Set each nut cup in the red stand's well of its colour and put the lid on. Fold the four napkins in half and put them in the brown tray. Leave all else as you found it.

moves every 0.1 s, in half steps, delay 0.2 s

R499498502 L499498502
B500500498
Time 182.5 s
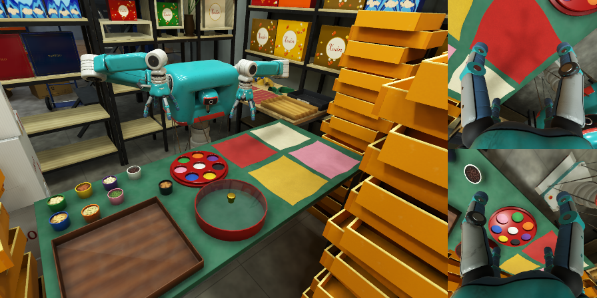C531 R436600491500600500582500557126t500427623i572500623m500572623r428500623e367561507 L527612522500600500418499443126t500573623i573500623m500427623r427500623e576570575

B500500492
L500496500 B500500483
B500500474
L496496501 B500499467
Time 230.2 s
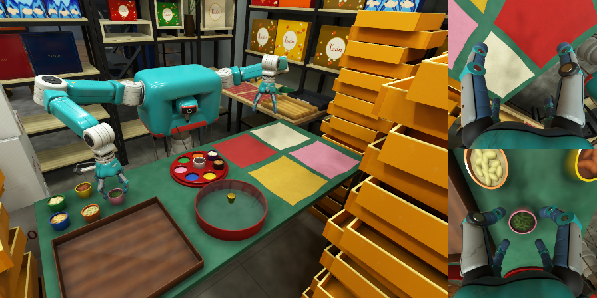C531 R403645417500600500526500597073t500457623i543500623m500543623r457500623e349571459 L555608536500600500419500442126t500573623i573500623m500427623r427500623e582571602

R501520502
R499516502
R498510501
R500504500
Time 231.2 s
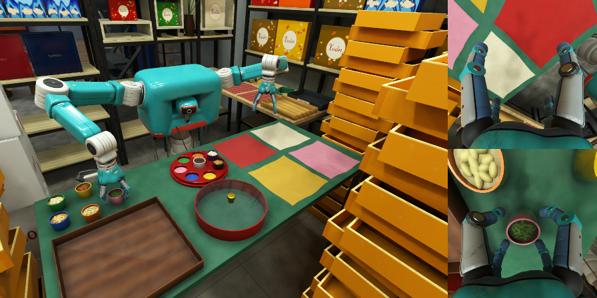C531 R404652417500600500526500597073t500457623i544500623m500544623r457500623e350573458 L555608536500600500419500442126t500573623i573500623m500427623r427500623e582571602

Rt500505500i495500500m500495500
Rt500505500i495500500m500495500r505500500
Rt500505500i495500500m500495500r505500500
Rt500505500i495500500m500495500
Rt500505500i495500500m500495500r504500500
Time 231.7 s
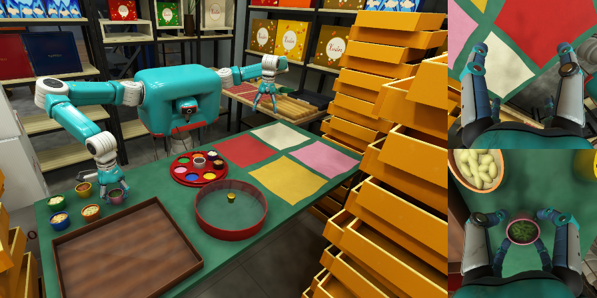C531 R403652417500600500526500597062t500462623i539500623m500539623r462500623e350573458 L555608536500600500419500442126t500573623i573500623m500427623r427500623e582571602

Rt500505500i495500500m500495500r504500500
Rt500505500i495500500m500499500r504500500
Rt500501500i495500500r504500500
Rt500503499i497500499m500495499
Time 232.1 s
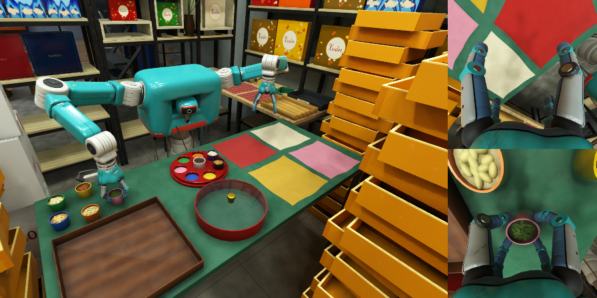C531 R403652417500600500526500597051t500469623i532500623m500534624r467500623e350573458 L555608536500600500419500442126t500573623i573500623m500427623r427500623e582571602

Rt500506498i492500498m500488497r508500498
Rt500510497i487500496m500484495r513500496
Rt500510497i486500496r513500496
hold
Ri487500496
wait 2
R501486502
R501474502e497490505
R498458501e493484511
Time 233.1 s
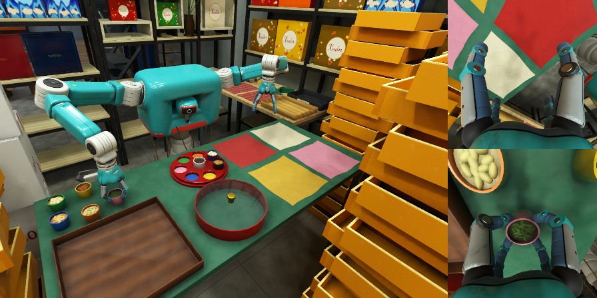C531 R403652417499600500526500597048t500470623i531500623m500532623r468500623e350573458 L555608536500600500419500442126t500573623i573500623m500427623r427500623e582571602

R501444502e493484511
R507434508e495484510
R518434518
R535456533
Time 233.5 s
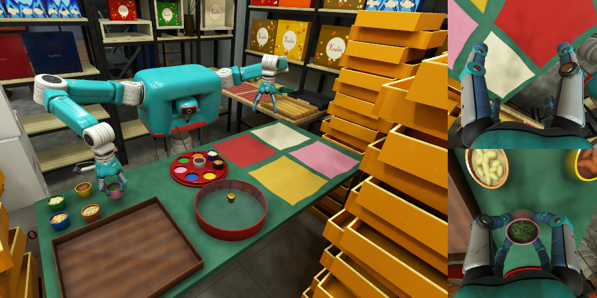C531 R404643417500600500526500597048t500470623i531500623m500532623r468500623e349570459 L555608536500600500419500442126t500573623i573500623m500427623r427500623e582571602

R551480545
R559494551
R560496553
R558498554
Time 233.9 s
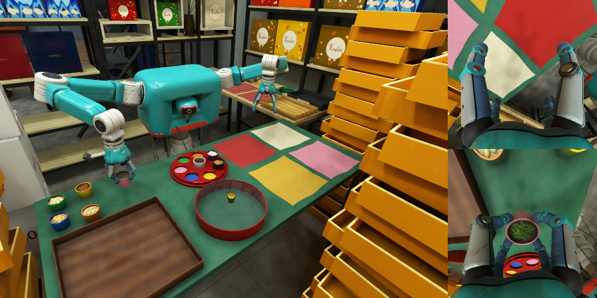C531 R413635424500600500526500597048t500470623i531500623m500532623r468500623e350568460 L555608536500600500419500442126t500573623i573500623m500427623r427500623e582572602

R558496554
R560496553e542488481
R560496553
R560498553
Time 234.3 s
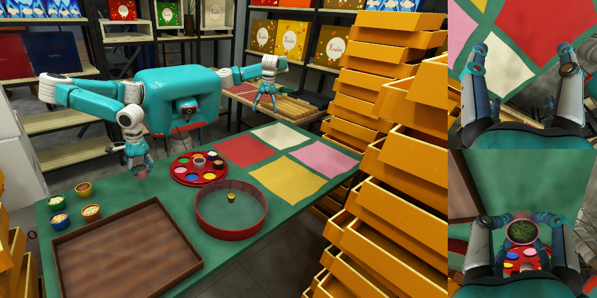C531 R426635435500600500526500597048t500470623i531500623m500532623r468500623e357567456 L555608536500600500419500442126t500573623i573500623m500427623r427500623e582572602

R558498554
R557496552
R557496552
R559496551
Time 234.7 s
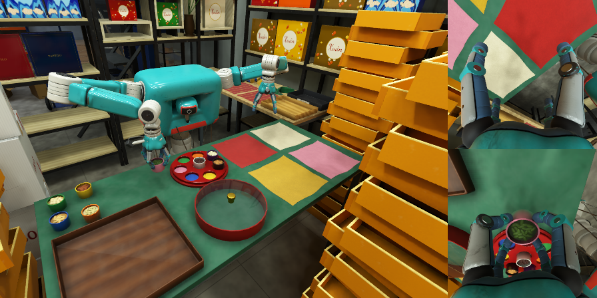C531 R439635447500600500526500597048t500470623i531500623m500532623r468500623e367565451 L555608536500600500419500442126t500573623i573500623m500427623r427500623e582572602

R560498553
R554502548500500500500e569490492
R546508542
R529520527
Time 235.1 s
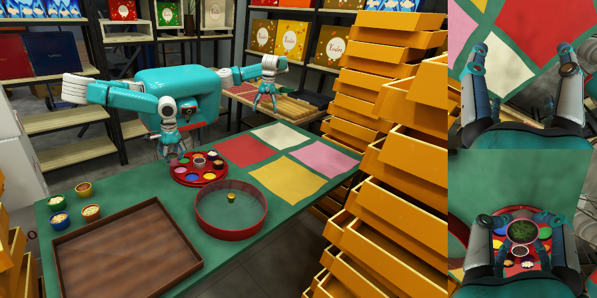C531 R452636458500600500526500597048t500470623i531500623m500532623r468500623e381564448 L555608536500600500419500442126t500573623i573500623m500427623r427500623e582572602

R512532511
R501528502
R498518501
hold
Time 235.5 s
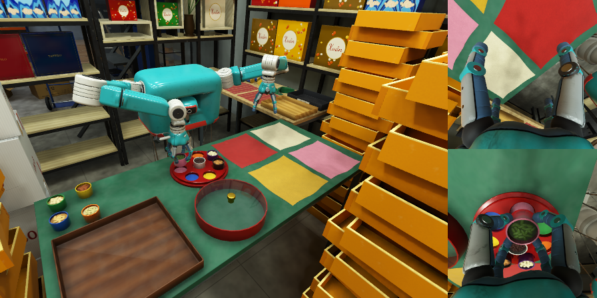C531 R458641462500600500526500597048t500470623i531500623m500532623r468500623e390565447 L555608536500600500419500442126t500573623i573500623m500427623r427500623e582571602

hold
hold
R498504501
R498510501
R498516501
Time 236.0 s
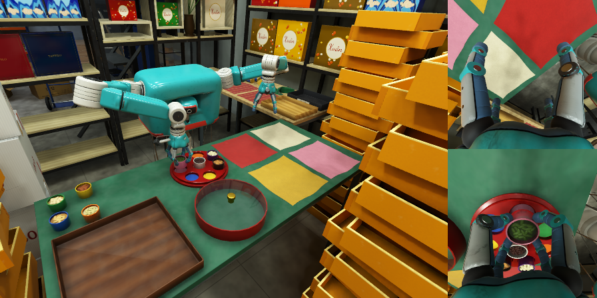C531 R458643462500600500526500597048t500470623i531500623m500532623r468500623e391566446 L555608536500600500419500442126t500573623i573500623m500427623r427500623e582571602

R498518501
R500518500
R500516500
R498512501
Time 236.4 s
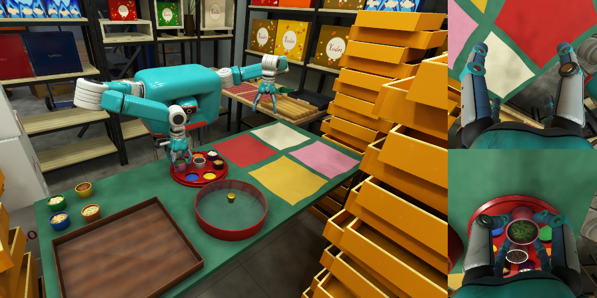C531 R457647462500600500525500597048t500470623i531500623m500532623r468500623e391568446 L555608536500600500419500442126t500573623i573500623m500427623r427500623e582571602

R499506502
R499500502
hold
hold
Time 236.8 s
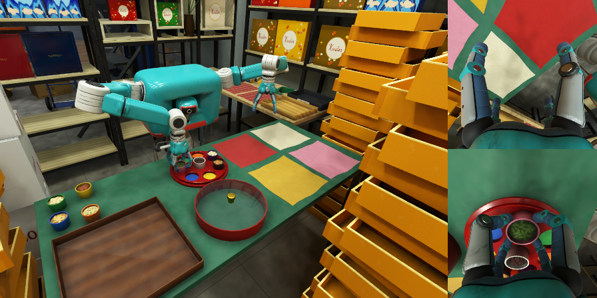C531 R457650462500600500526500597048t500470623i531500623m500532623r468500623e392570445 L555608536500600500419500442126t500573623i573500623m500427623r427500623e582571602

Rt500505498i493500498m500493498r507500498
Rt500499500i499500500m500499500r501500500
Rt500498500i501500500m500501500r499500500
Rt500497500i503500500m500503500r497500500
Rt500497500i504500500m500504500r496500500
Rt500495500i505500500m500505500r495500500
Rm500502500r497500500
Rt500497500
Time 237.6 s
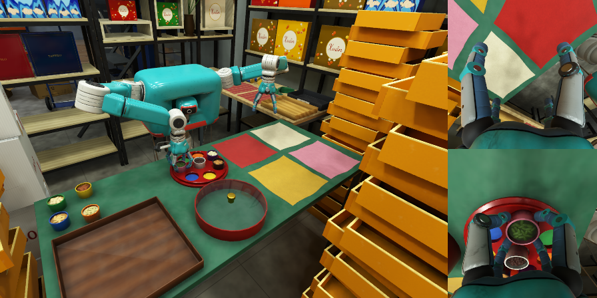C531 R457650462500600500526500597056t500466623i535500623m500536623r465500623e392570445 L555608536500600500419500442126t500573623i573500623m500427623r427500623e582571602

hold
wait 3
R501484502
R498466501
R494444500
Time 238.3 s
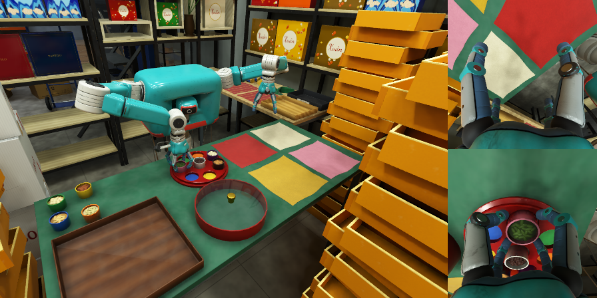C531 R457650462500600500526500597061t500462623i537500623m500538623r463500623e392570445 L555608536500600500419500442126t500573623i573500623m500427623r427500623e582571602

R486432496
R462444484
R434470474
R419488468e414494520
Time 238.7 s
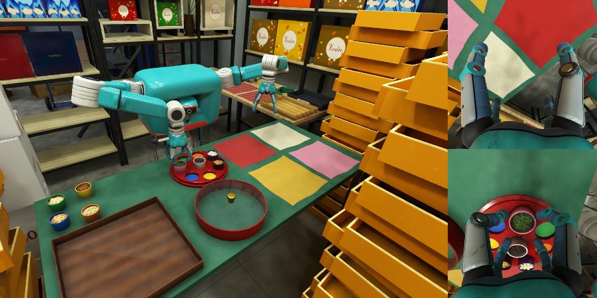C531 R456640461501600500526500597061t500462623i537500623m500538623r463500623e388565447 L555608536500600500419500442126t500573623i573500623m500427623r427500623e582571602

R417496467
R419496466
R419498466
R419498466
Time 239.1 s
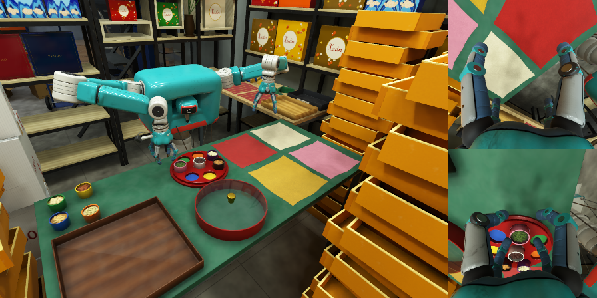C531 R440636455501600500526500597061t500462623i537500623m500538623r463500623e370564451 L555608536500600500419500442126t500573623i573500623m500427623r427500623e582571602

R419498466
R419498466
R419498466500500500500
R419498466
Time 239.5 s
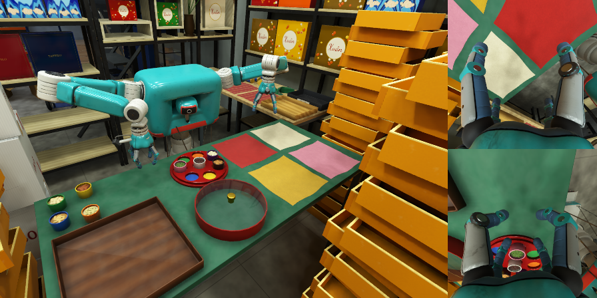C531 R423636447500600500526500597061t500462623i537500623m500538623r463500623e353566458 L555608536500600500419500442126t500573623i573500623m500427623r427500623e582571602

R421498465
R418498464500500500500
R419498466
R419498466
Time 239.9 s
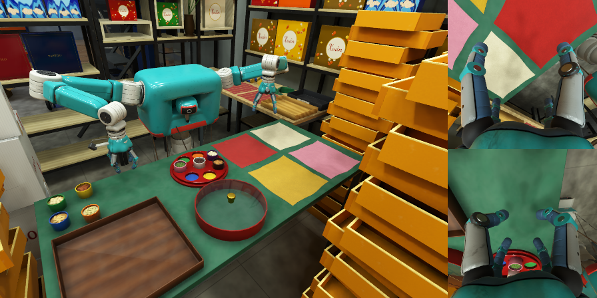C531 R405636439500600500526500597061t500462623i537500623m500538623r463500623e340568468 L555608536500600500419500442126t500573623i573500623m500427623r427500623e582571602

R421496465
R418498464
R421500465
R433506470e485508519
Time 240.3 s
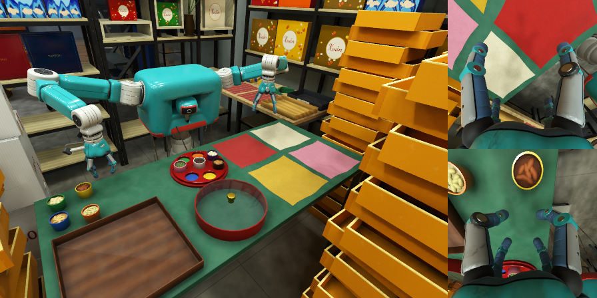C531 R387636432500600500526500597061t500462623i537500623m500538623r463500623e332569477 L555608536500600500419500442126t500573623i573500623m500427623r427500623e582571602

R449512478
R473516487
R487516498
R496508501
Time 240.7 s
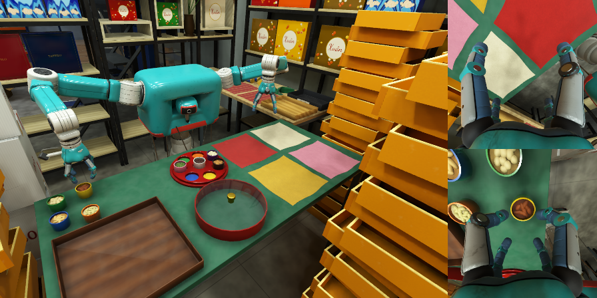C531 R372637425500600500525500597061t500462623i537500623m500538623r463500623e329570481 L555608536500600500419500442126t500573623i573500623m500427623r427500623e582571602

R500502500
hold
hold
R498502501t500496500i504500500m500504500r496500500
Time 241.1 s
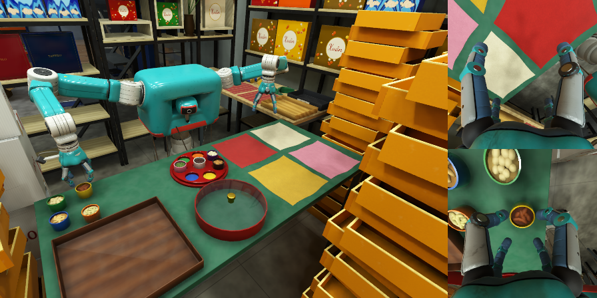C531 R371640425500600500525500597061t500462623i537500623m500538623r463500623e329570481 L555608536500600500419500442126t500573623i573500623m500427623r427500623e582571602

R498508501t500494500i506500500m500506500r494500500
R498514501
R498518501
R500522500499500498500
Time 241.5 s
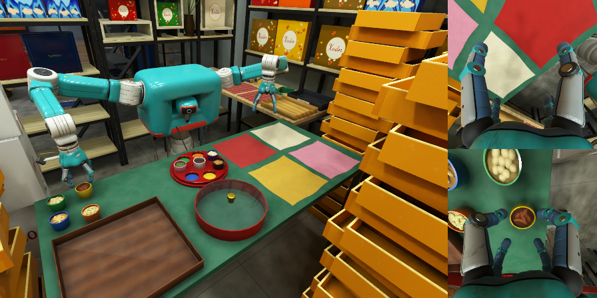C531 R371641425499600500525500597067t500459623i540500623m500540623r460500623e329570481 L555608536500600500419500442126t500573623i573500623m500427623r427500623e582571602

R498524501i501500500
R498524501
R500522500
R500520500
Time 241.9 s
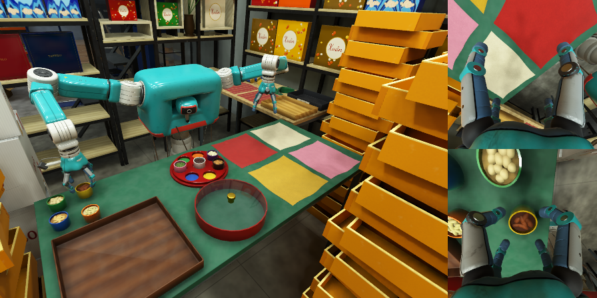C531 R370646425500600500525500597073t500457623i543500623m500543623r457500623e330570480 L555608536500600500419500442126t500573623i573500623m500427623r427500623e582571602

R498516501
R499510502
R501506502
hold
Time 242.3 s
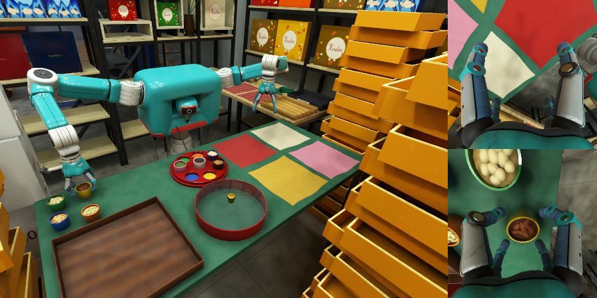C531 R370651424500600500525500597073t500457623i543500623m500543623r457500623e330571478 L555608536500600500419500442126t500573623i573500623m500427623r427500623e582571602

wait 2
Rt500505500i495500500m500495500r505500500
hold
Rt500505500i495500500m500495500r505500500
Rt500505500i495500500m500495500r505500500
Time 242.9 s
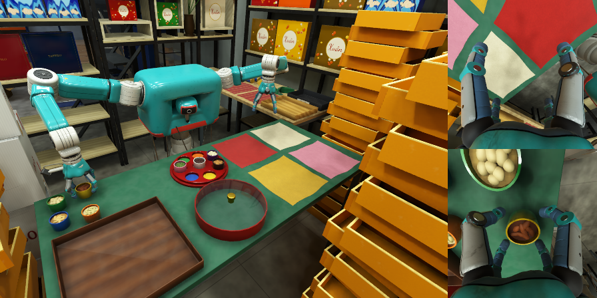C531 R371652425500600500525500597071t500458623i543500623m500543623r458500623e331571478 L555608536500600500419500442126t500573623i573500623m500427623r427500623e582571602

Rt500505500i495500500m500495500r505500500
Rt500505500i495500500m500495500r505500500
Rt500505500i495500500m500495500r505500500
Rt500505500i495500500m500495500r505500500
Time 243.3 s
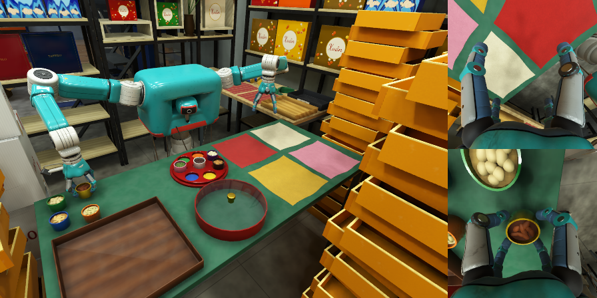C531 R371652425500600500525500597058t500464623i536500623m500536623r464500623e331571478 L555608536500600500419500442126t500573623i573500623m500427623r427500623e582571602

Rt500505500i495500500m500498500r505500500
Rt500502499i497500499m500497499r502500499
Rt500505498i492500498m500492498r507500498
Rt500509497i487500496m500486496r512500496
Rt500510497i486500495m500485495r514500496
Rr513500496
Rm500486496
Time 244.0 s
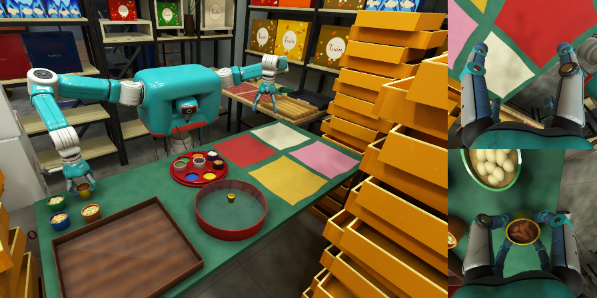C531 R371652425500600500525500597049t500470623i532500623m500532623r469500623e331571478 L555608536500600500419500442126t500573623i573500623m500427623r427500623e582571602

Ri487500496
hold
R500490500
R498480501
R498466501
